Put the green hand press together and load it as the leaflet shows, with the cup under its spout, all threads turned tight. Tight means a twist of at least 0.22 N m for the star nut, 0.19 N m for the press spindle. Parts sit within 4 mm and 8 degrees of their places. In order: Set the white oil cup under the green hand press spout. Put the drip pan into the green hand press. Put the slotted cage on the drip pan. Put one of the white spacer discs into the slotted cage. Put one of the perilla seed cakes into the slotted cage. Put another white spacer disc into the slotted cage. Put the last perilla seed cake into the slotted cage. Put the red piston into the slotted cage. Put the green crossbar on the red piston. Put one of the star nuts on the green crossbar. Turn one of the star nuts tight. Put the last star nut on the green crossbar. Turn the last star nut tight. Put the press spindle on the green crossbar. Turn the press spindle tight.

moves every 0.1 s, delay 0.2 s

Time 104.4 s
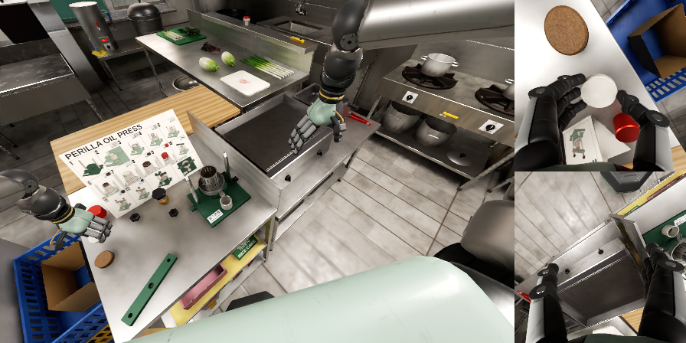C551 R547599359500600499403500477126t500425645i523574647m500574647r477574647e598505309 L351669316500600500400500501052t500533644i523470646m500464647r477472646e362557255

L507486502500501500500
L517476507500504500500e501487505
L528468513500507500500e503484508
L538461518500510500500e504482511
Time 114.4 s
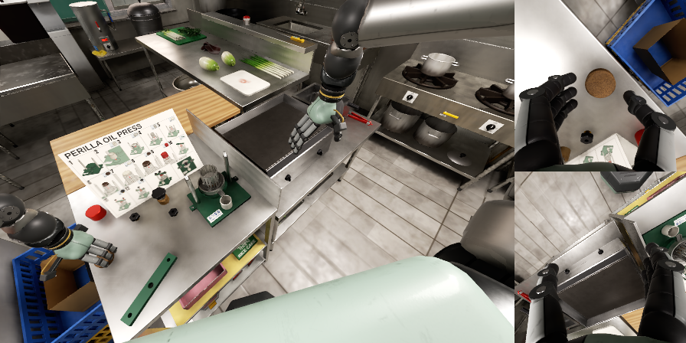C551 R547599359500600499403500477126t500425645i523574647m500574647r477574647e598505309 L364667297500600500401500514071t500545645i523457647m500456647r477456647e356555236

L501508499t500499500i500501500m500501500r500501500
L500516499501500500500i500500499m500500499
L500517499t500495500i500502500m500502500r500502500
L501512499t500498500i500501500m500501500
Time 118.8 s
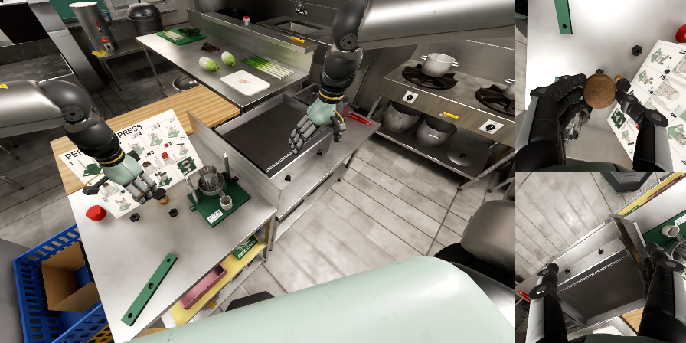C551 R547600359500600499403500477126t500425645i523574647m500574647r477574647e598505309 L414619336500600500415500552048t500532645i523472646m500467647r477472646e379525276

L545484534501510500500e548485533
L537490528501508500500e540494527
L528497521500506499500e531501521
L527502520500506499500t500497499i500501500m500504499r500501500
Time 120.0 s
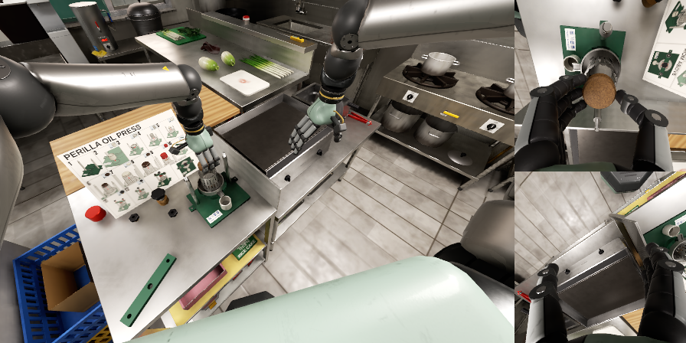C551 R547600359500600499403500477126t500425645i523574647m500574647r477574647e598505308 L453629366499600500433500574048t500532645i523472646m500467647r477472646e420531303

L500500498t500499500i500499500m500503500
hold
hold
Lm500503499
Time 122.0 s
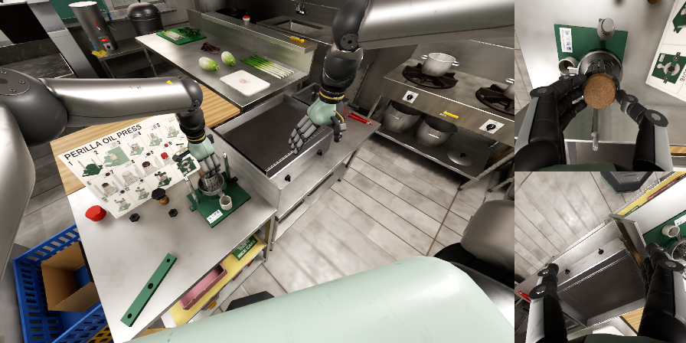C551 R547599359500600499403500477126t500425645i523574647m500574647r477574647e598505308 L452635366500600500432500574048t500532645i523471647m500467647r477472646e420536304

hold
hold
Lt500499500m500502500
Lt500499500m500501500
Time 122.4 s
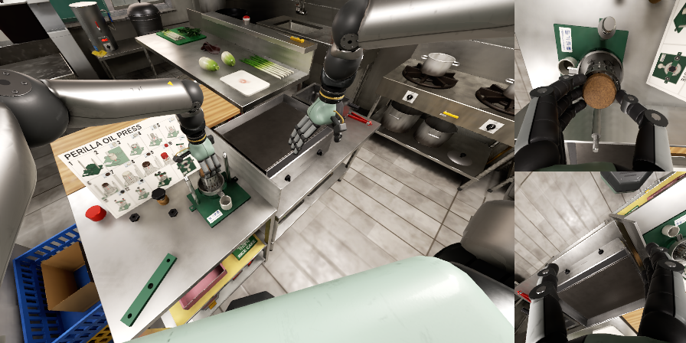C551 R547599359500600499403500477126t500425645i523574647m500574647r477574647e598505309 L452635366500600500432499574048t500532645i523471647m500467647r477471646e420536304

Lt500501500m500499500
Li500499500r500499500
Lt500501500i500498500m500499500
Lt500502500m500499500r500498500
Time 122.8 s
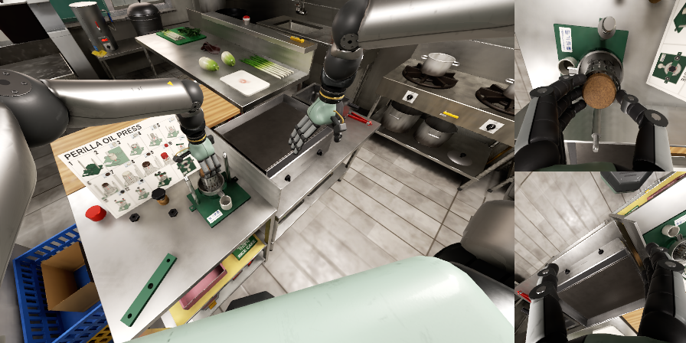C551 R547599359500600499403500477126t500425645i523574647m500574647r477574647e598505309 L452635366500600500432500574050t500533645i523471647m500465647r477471646e420536304

L499494498t500504500i500495500m500497500r500495500
L499489498t500507500i500492500m500493500r500491500
L499487499t500507499i500491500r500491500
L499490499m500496499
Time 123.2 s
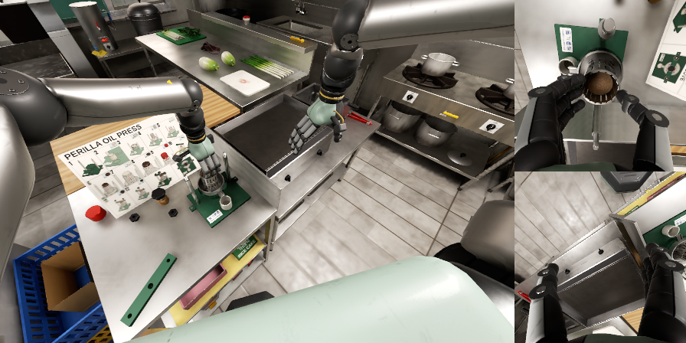C551 R547599359500600499403500477126t500425645i523574647m500574647r477574647e598505308 L452633366500600500432499574055t500536645i523467647m500463647r477467646e420534304

L499494498t500503500m500500499
hold
hold
hold
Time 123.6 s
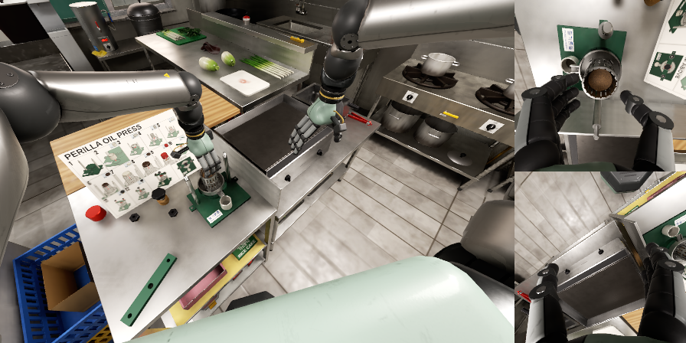C551 R547599359500600499403500477126t500425645i523574647m500574647r477574647e598505309 L452630366500600500432500574063t500541645i523461647m500460646r477461646e420533303

L499493499
L497485498t500502500i500498500m500499500r500498500
L492474497t500505500i500495500m500496500r500495500
L483467495
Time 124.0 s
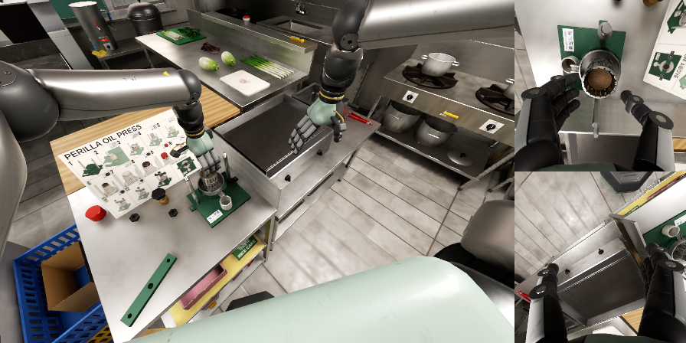C551 R547600359500600499403500477126t500425645i523574647m500574647r477574647e598505308 L452627366500600500433499574063t500541645i523460647m500460646r477460646e420531303

L468470492500499500500i500497500r500497500
L453480488
L443493486
L438502485500500501500
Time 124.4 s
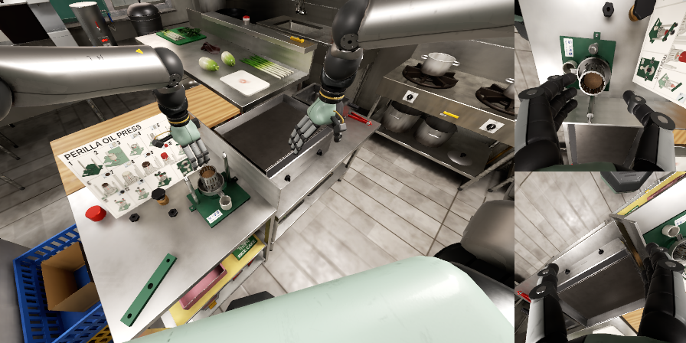C551 R547599359500600499403500477126t500425645i523574647m500574647r477574647e598505309 L439616363499600501432499573071t500545645i523456647m500457646r477456646e409524297

L437506485
L439506485501499501500e470501481
L439507484e473501481
L438506484
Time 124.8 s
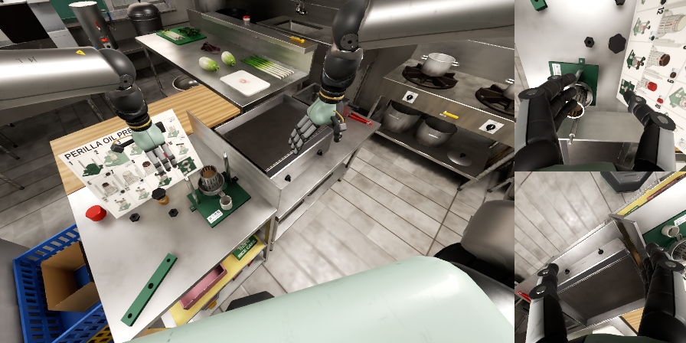C551 R547599359500600499403500477126t500425645i523574647m500574647r477574647e598505309 L412618358499600501432498573071t500546645i523456647m500457646r477456646e394523288

L440506485e476512484
L438507485501499501500e477515485
L437508485
L440507485
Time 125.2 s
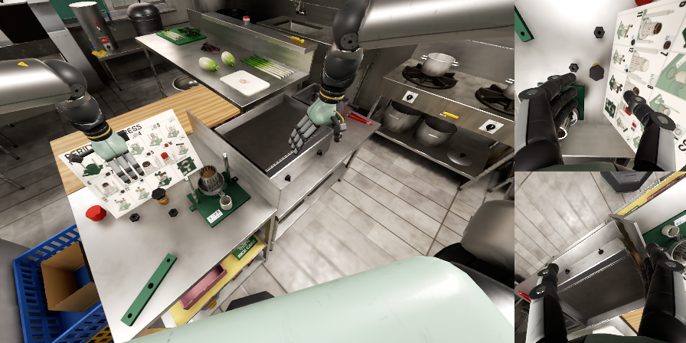C551 R547599359500600499403500477126t500425645i523574647m500574647r477574647e598505309 L385621352498600502431497572071t500546645i523456647m500457646r477456646e382527279

L441506485500499501500e488515492
L441506485501499502500
L440511485e493520498
L444517487e498526505
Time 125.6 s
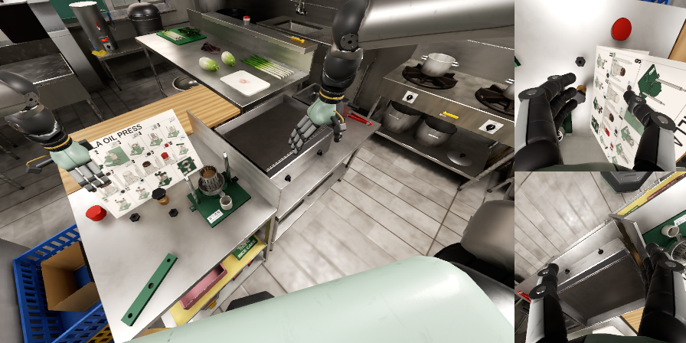C551 R547600359500600499403500477126t500425645i523574647m500574647r477574647e598505309 L358625346497600503430496572071t500546645i523456647m500457646r477456646e375532274

L453531488e501534510
L466543491e505540514
L481553494e509545515
Re496498502 L494555497501500501500e511543513
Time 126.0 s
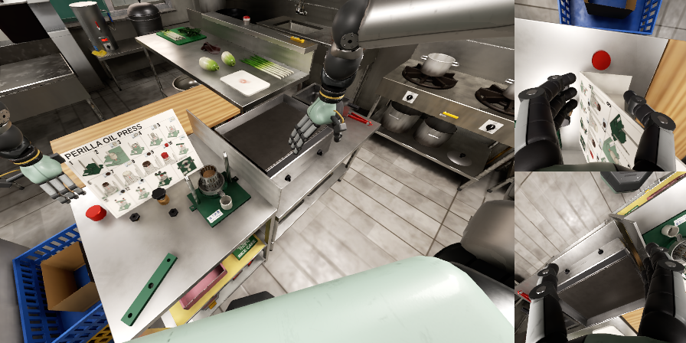C551 R547599359500600499403500477126t500425645i523574647m500574647r477574647e599505309 L336638341497600503430496571071t500546645i523456647m500457646r477456646e375546277

L500547498
L502534498
L502522498
L502511499
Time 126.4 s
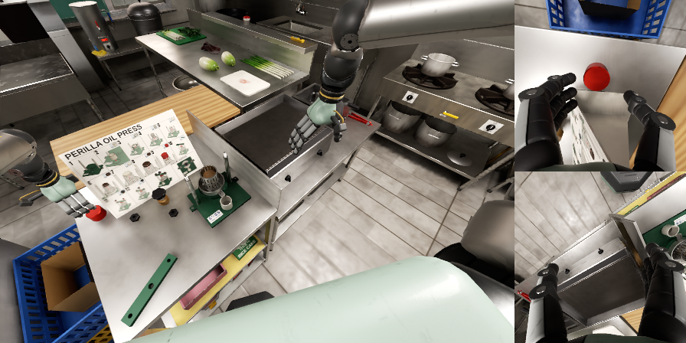C551 R547599359500600499403500477126t500425645i523574647m500574647r477574647e598505308 L334659341497600503430495571071t500546645i523456647m500457646r477456646e379561280

L502504498
hold
hold
hold
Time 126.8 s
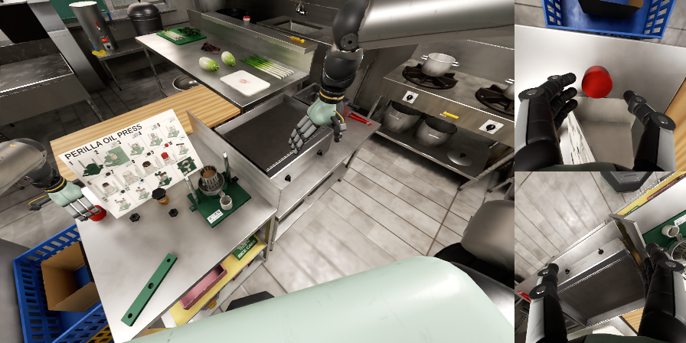C551 R547599359500600499403500477126t500425645i523574647m500574647r477574647e598505309 L334663341496600504430495571071t500546645i523456647m500457646r477456646e380564281

hold
hold
L504498499
hold
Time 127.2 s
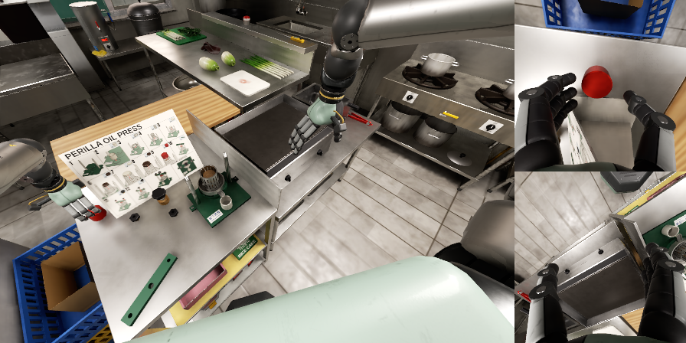C551 R547599359500600499403500477126t500425645i523574647m500574647r477574647e598505309 L334663341496600504430495571071t500546645i523456647m500457646r477456646e380564281

L503498498
hold
hold
hold
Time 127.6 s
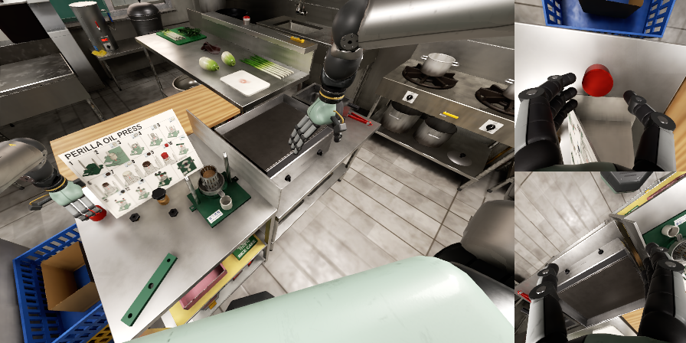C551 R547599359500600499403500477126t500425645i523574647m500574647r477574647e598505309 L335662341496600504430495571071t500546645i523456647m500457646r477456646e379563281

L502508496499500499500t500497500i500503500m500503500r500503500
L502516495i500502500m500502500r500502500
L502516497t500493499i500504500m500504500r500504500
L502511497t500498500i500502500r500502500
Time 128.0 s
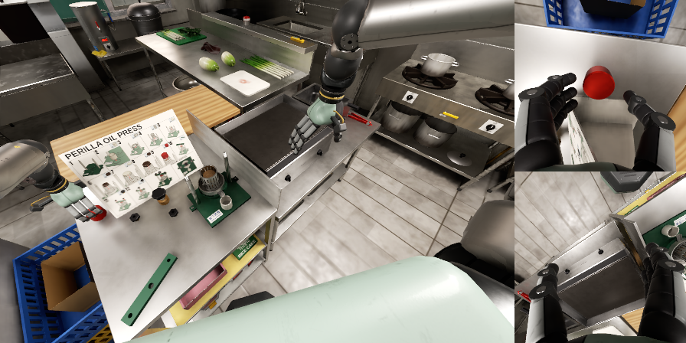C551 R547599359500600499403500477126t500425645i523574647m500574647r477574647e598505309 L335666341498600503430496571069t500544645i523458647m500458646r477458646e382567283

L503506497500500500500t500496500i500505500m500505500r500505500
L501502497t500494500i500508500m500508500r500508500
Lt500491500i500511500m500510500r500511500
L502500498t500489500i500512500m500511500r500512500
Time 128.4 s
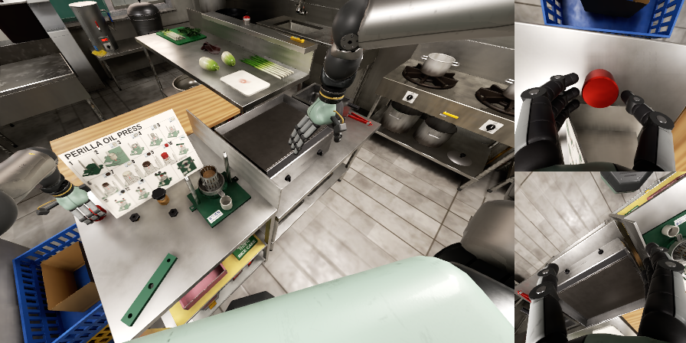C551 R547599359500600499403500477126t500425645i523574647m500574647r477574647e598505309 L335670340497600502430496571060t500540645i523462647m500463646r477462646e384571284

Lt500499500i500499500m500501500r500499500
Lt500496499i500499500m500502500r500499500
Lt500491498i500499499m500505499r500499499
Lt500488498i500503499m500507499r500503499
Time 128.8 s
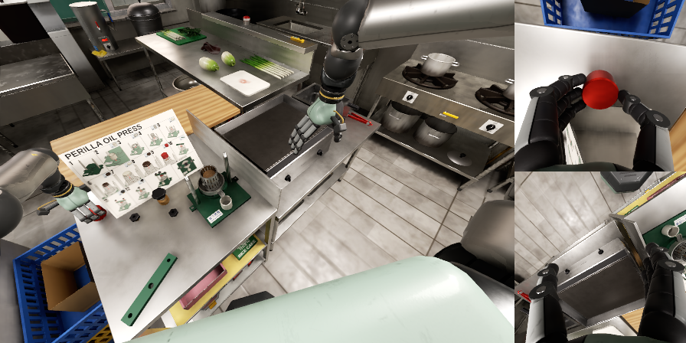C551 R547599359500600499403500477126t500425645i523574647m500574647r477574647e598505309 L335670340497600502430496571054t500536645i523468647m500465647r477468647e385571284

L502498498t500486497i500506499m500511498r500506499
L502495497i500506499m500512498
L502492497m500513498r500505500
L502486498t500488498i500505500m500515498
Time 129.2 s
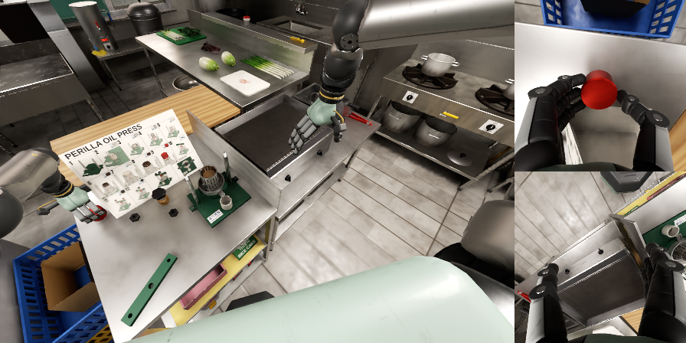C551 R547599359500600499403500477126t500425645i523574647m500574647r477574647e598505308 L335670340498600502430497571051t500533645i523471646m500464647r477471646e384571284

L502482497
L501481497r500504499
L502485497
L502490498
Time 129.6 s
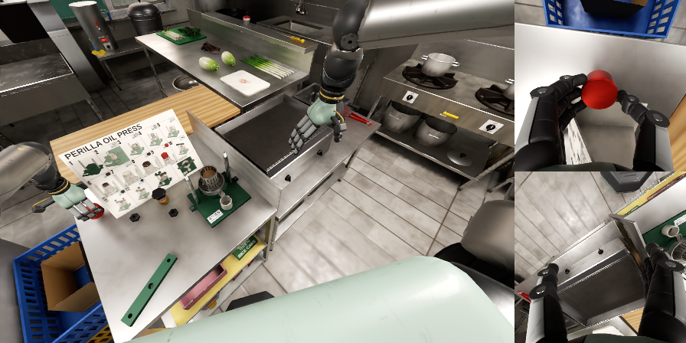C551 R547599359500600499403500477126t500425645i523574647m500574647r477574647e599505308 L335664340497600503430496571051t500534645i523472646m500465647r477472646e381565282

hold
hold
hold
L502492498
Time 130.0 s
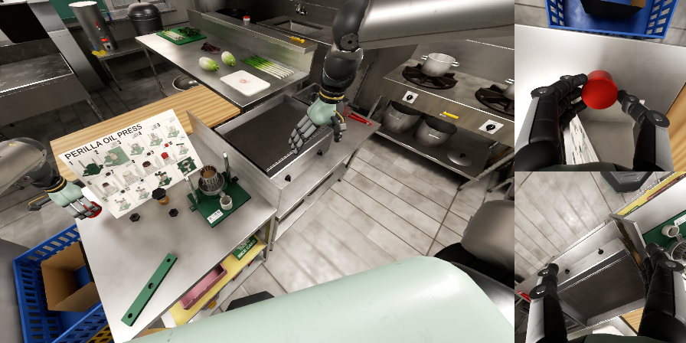C551 R547599359500600499403500477126t500425645i523574647m500574647r477574647e598505308 L335662340497600503430496571051t500534645i523473646m500465647r477473646e380564281

L502483498
L503469498
L504457498
L508445500500501500500
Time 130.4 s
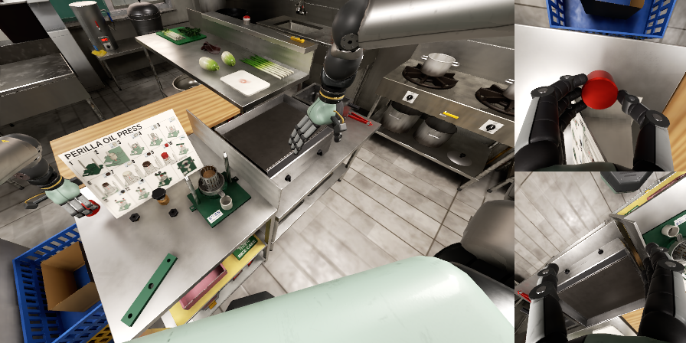C551 R547599359500600499403500477126t500425645i523574647m500574647r477574647e599505308 L335656340497600503430496571051t500534645i523473646m500465647r477473646e377559279

L515439501499502499500
L523439503499504499500
L529446505499505500500
L532457506499505500500
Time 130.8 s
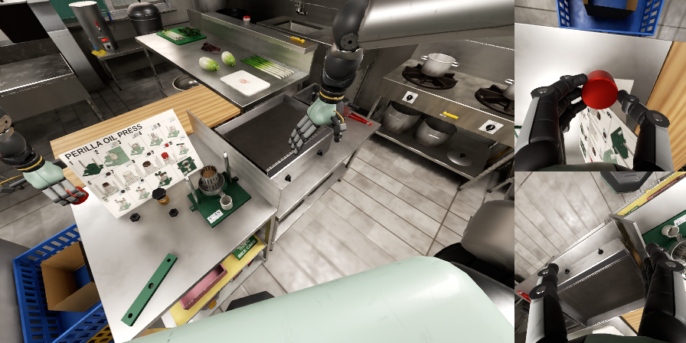C551 R547599359500600499403500477126t500425645i523574647m500574647r477574647e599505309 L341631342498600503433497574051t500534645i523473646m500465647r477473646e374543274

L533467506498506499500e510479506
L530478505498506499500e511481507
L529484506499505499500e510486507
L538485508500506499500e511485508
